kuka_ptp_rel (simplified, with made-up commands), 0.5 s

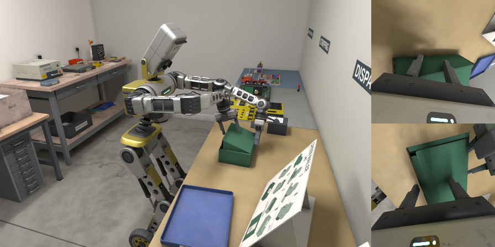R joints 98 8 -100 91 79 -79 -5, 471 36 928, 32 0 -95, 95 0 32, 73. L joints 87 9 -105 34 131 -69 15, 611 45 876, -1 -50 -87, -1 -87 50, 50. Torso joints 374. Base. Camera 700 -1183 1538, -34 84 -42, 93 37 -2

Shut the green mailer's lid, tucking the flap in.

R: PTP_REL {A1 -3.00, A2 -1.16, A3 2.14, A4 -7.35, A5 10.79, A6 -3.16, A7 -7.97}
R: GRIP(84.5)
L: PTP_REL {A1 8.33, A2 8.34, A3 0.74, A4 6.82, A5 -3.79, A6 -5.92, A7 -1.47}
SET_torso({t1 1.0})
